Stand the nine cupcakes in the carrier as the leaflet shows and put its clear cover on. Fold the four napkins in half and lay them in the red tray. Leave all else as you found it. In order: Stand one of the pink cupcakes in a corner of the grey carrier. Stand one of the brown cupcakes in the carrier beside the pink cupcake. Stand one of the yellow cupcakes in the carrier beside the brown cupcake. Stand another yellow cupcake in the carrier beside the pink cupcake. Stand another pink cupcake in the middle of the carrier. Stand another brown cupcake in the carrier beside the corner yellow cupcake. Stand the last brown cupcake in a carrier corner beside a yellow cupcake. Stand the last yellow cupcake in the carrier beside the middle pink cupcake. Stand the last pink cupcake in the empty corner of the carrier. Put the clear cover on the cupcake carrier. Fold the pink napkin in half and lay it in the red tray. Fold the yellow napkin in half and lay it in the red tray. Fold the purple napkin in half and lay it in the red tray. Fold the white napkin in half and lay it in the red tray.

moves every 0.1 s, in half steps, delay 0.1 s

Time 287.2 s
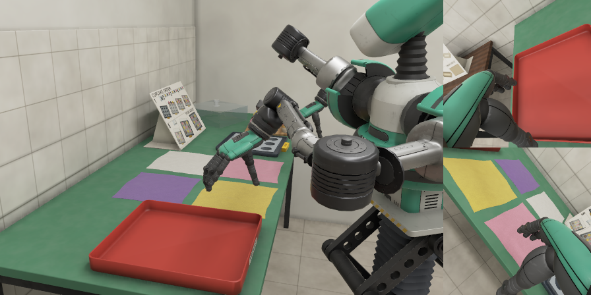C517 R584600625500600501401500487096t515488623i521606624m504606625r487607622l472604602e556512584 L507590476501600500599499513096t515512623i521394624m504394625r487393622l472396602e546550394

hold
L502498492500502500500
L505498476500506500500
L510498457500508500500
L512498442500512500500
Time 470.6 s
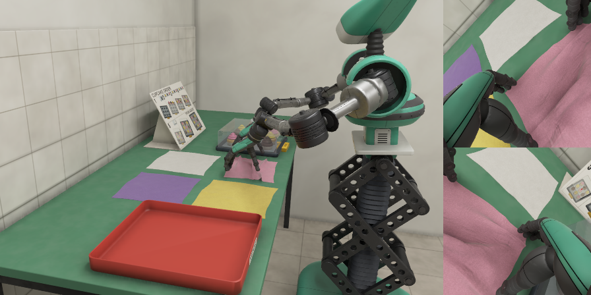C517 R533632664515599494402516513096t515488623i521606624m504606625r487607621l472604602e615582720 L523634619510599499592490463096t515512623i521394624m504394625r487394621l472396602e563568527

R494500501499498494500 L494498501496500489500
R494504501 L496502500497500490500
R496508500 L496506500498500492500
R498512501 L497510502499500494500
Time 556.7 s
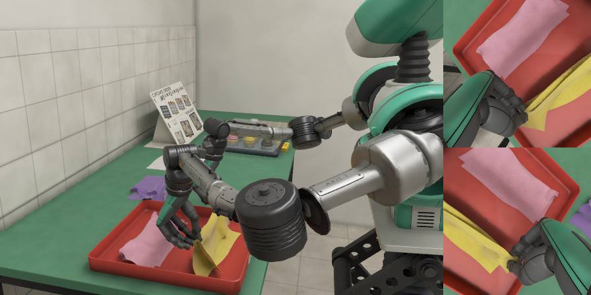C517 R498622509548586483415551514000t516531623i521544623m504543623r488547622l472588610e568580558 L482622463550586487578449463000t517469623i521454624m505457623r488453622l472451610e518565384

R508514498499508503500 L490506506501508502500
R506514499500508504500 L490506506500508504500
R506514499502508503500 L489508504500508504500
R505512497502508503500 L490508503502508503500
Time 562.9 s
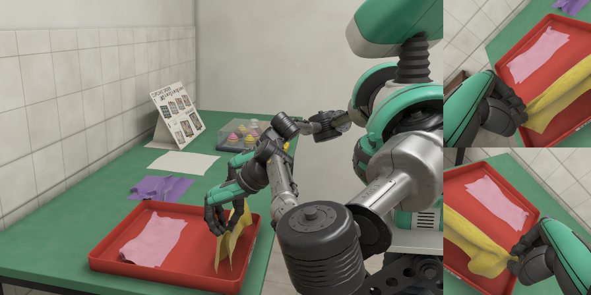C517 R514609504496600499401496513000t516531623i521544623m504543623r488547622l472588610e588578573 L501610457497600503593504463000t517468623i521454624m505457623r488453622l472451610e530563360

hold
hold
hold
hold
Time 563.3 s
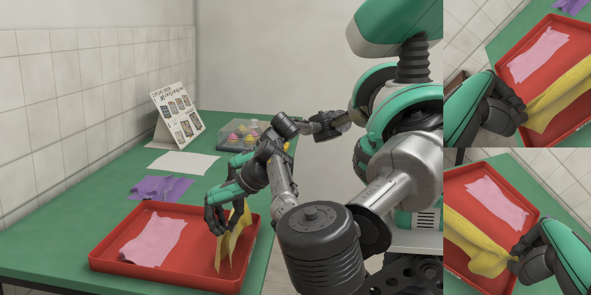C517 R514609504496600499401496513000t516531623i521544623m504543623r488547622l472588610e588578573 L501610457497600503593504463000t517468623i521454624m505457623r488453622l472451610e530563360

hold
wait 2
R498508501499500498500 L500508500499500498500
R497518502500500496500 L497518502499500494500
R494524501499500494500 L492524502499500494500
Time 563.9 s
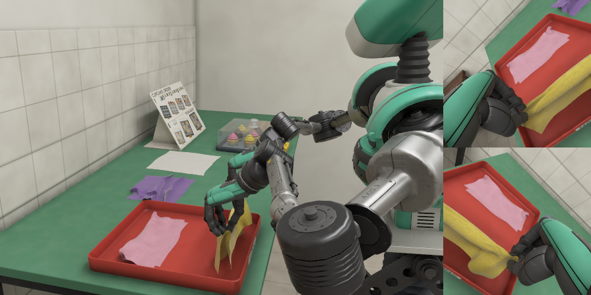C517 R514610505497600499401497513000t516531623i521544623m504543623r488547622l472588610e588579573 L501610457497600502593503463000t517468623i521454624m505457623r488453622l472451610e530563361

R490522503 L489524502500500496500
R486522504498500497500 L488522503498500497500
R486520504 L486520504
R486520504499500498500 L484520505499500498500
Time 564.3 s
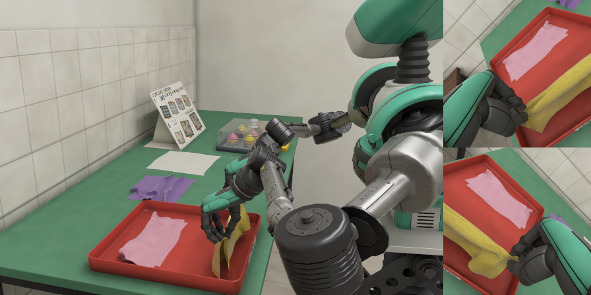C517 R513615505500600498401500513000t516531623i521544623m504543623r488547622l472588610e588580572 L499615458501600501593499463000t517468623i521454624m505457623r488453622l472451610e530565362

R484520505499500498500 L484520505
R484520505 L485520502501500497500
R484520505501500497500 L485520502
R484520505 L483520503499500498500
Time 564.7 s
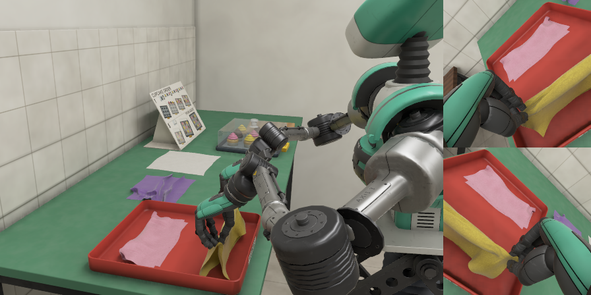C517 R509619506502600497401502513000t516531623i521544623m504543623r488547622l472588610e587581570 L496620459503600501593498463000t517468623i521454624m505457623r488453622l472451610e529567363

R482520506499500498500 L482520506499500498500
R480518505498500497500 L480518505498500497500
R478518506499500494500 L478518506499500494500
R476516507499500494500 L476516507499500494500
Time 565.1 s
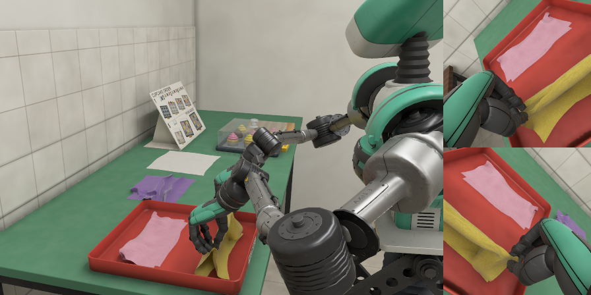C517 R506623507504600497401504513000t516531623i521544623m504543623r488547622l472588610e586582569 L493624460505600500593496463000t517468623i521454624m505457623r488453622l472451610e528568365

R476516507499500494500 L474516506499500494500
R476516507497500495500 L475516505499500494500
R476516507499500494500 L475516505499500494500
R476516507 L476514507499500494500
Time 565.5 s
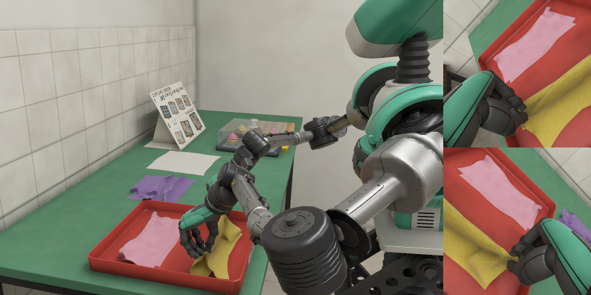C517 R501627508509600496401509513000t516531623i521544623m504543623r488547622l472588610e582583567 L488628461510600499592490463000t517468623i521454624m505457623r488453622l472451610e526569369

R480514505500500496500 L478512506498500492500
R484512505498500497500 L482510506498500492500
R488508503498500497500 L486506504497500490500
R490508503498502497500 L488504503497500490500
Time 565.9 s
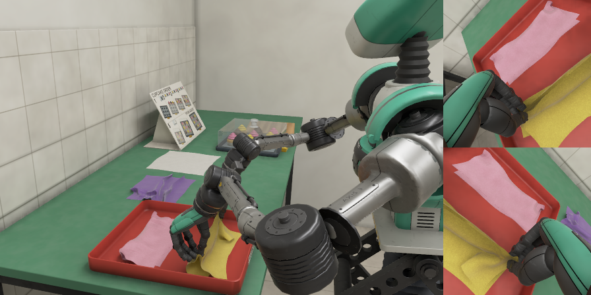C517 R497630509512599495402513513000t516531623i521544623m504543623r488547622l472588610e580584565 L484630462515599498592485463000t517468623i521454624m505457623r488453622l472451610e525570372

R492506502 L488504503498500489500
R492506502501502497500 L488506503499500491500e491494512
R492506502501500497500 L489504502498500492500
R492508502498500497500 L489504502497500490500
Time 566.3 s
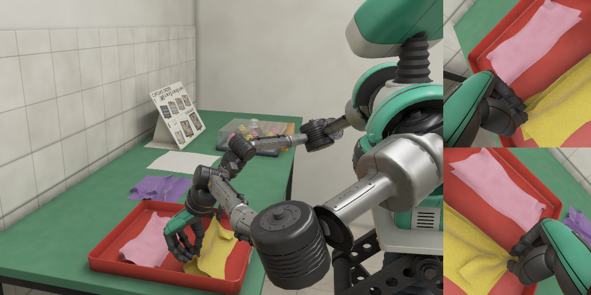C517 R495631509514599494402515514000t516531623i521544623m504543623r488547622l472588610e578584564 L481631463522597496591478464000t517468623i521454624m505457623r488453622l472451610e523569375

R492508502498500497500 L490504503497500490500
R492508502 L489504504498500489500
R492508502501502497500e491494496 L489504502497500490500
R492506502 L489504502497500490500
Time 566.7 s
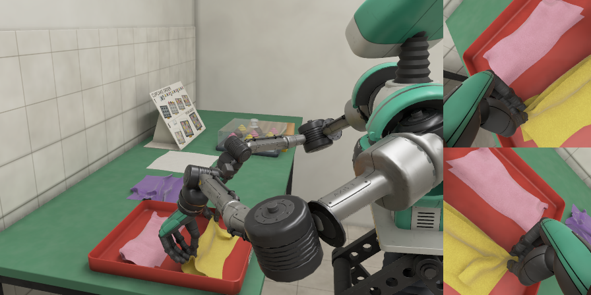C517 R494633510516598493402517514000t516532623i521544623m504543623r488547622l472588610e578584563 L480632463528596495589472464000t517468623i521454624m505457623r488453622l472451610e522569378

R492506502498502497500 L489502504497500490500
R492508502498500497500 L488504503498500489500
R492506502 L490504503498500492500
R496502500499500498500
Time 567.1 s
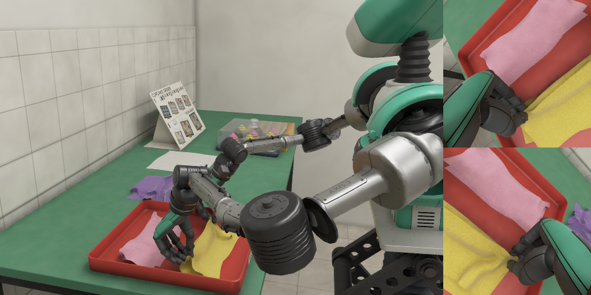C517 R492634510519598493403520514000t516532623i521544623m504543623r488547622l472588610e576584562 L477633464536593493586464465000t517468623i521454624m505457623r488453622l472451610e520569382

L500500500
hold
R500500500
hold
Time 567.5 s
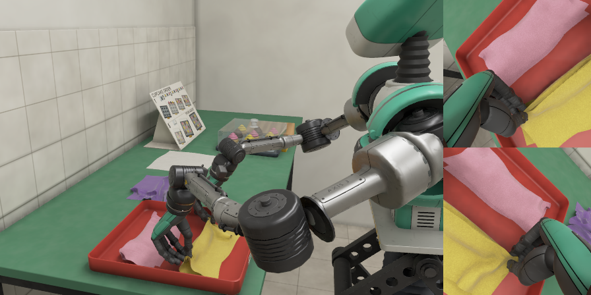C517 R492635510519598492403520514000t516532623i521544623m504543623r488547622l472588610e576584562 L477633464536593492586463465000t517468623i521454624m505457623r488453622l472451610e520569383

L500500500500500496500
L498498501498500492500
L498498501497500488500
L498498501496500486500
L497498499494500482500
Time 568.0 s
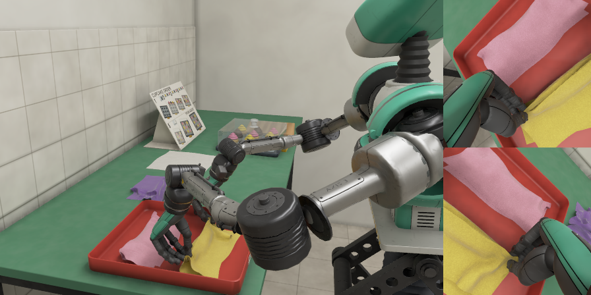C517 R492635510519598492403520514000t516532623i521544623m504543623r488547622l472588610e576584562 L477633464541591491584459465000t517468623i521454624m505457623r488453622l472451610e519569384

L497496499494500482500
L497496499496500481500
L498496501496500481500
L498496501495500480500
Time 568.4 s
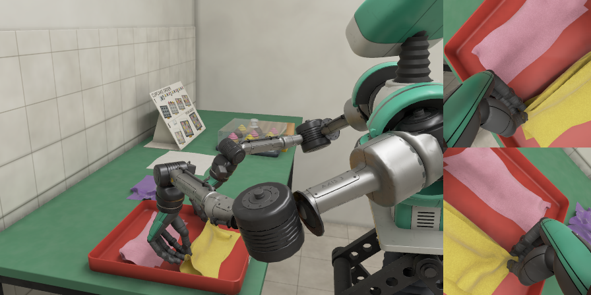C517 R492635510519598492403520514000t516532623i521544623m504543623r488547622l472588610e576584562 L477632464553584488578446467000t517468623i521454624m505457623r488453622l472451610e517569391

L500496500493500481500
L500496500495500484500
L498496501496500486500
hold
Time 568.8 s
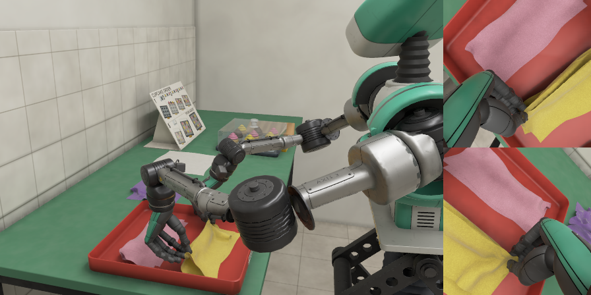C517 R492635510519598492403520514000t516532623i521544623m504543623r488547622l472588610e576584562 L477631464562577486571437469000t517468623i521454624m505457623r488453622l472451610e516568395

L500498500500500496500
hold
hold
hold
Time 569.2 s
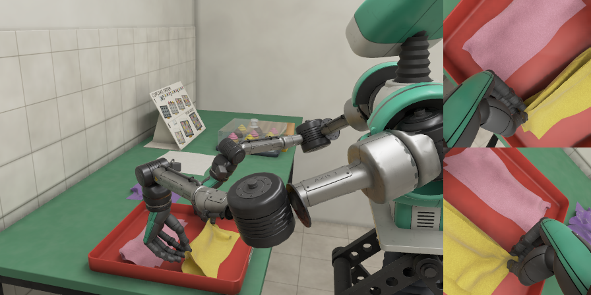C517 R492635510519598492403520514000t516532623i521544623m504543623r488547622l472588610e576584562 L477631464565574485569434470000t517468623i521454624m505457623r488453622l472451610e516568397

L494502501500502500500
L489504504500504500500
R498500501 L485506506500504500500
L487506505500504500500
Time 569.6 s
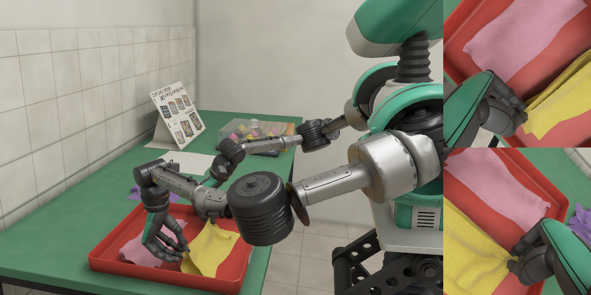C517 R492635510519598492403520514000t516532623i521544623m504543623r488547622l472588610e576584562 L476631464565574484568434468000t517468623i521454624m505457623r488453622l472451610e516568399

R498498501 L486506504500504500500
R498498501 L487504505500504500500
L485504506500504500500
R498500501 L487504505
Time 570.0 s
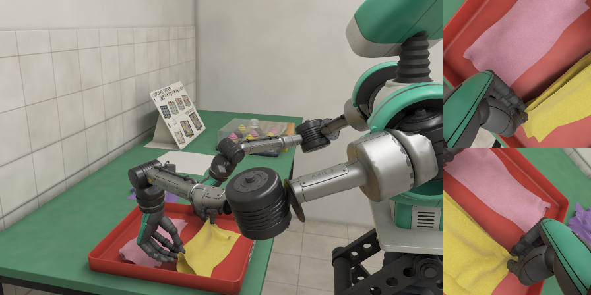C517 R491635510519598492403520514000t516532623i521544623m504543623r488547622l472588610e575584562 L473632465565574483567434467000t517468623i521454624m505457623r488453622l472451610e515568403

hold
L496500500
L499500498
L500500500
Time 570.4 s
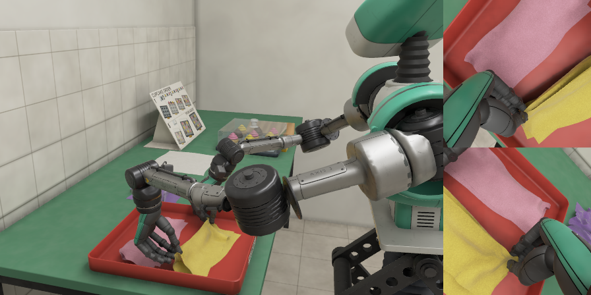C517 R491635511519598492403520514000t516532623i521544623m504543623r488547622l472588610e575584562 L471633466565574482567434466000t517468623i521454624m505457623r488453622l472451610e515568406

hold
Rt503531487 Lt503465484
R496498500t503525491i499490495m500499498r499504501l500501500 Lt502471488i499513493m500501498r499496500l499496500
R492498502t501509498i500509502m500512501r498516503l500494501 L497498499t500489497i500493501m499488501r499489501l498485501
R489498502t500495501i501520502m500522502r499517500l501487500 L496498500t498506500i501482501m499477502r499480501l499479500
R489500504t500490501i501523501r499518500l502486499 L494500501t499511502i501479501m500480502r500484500l500484500
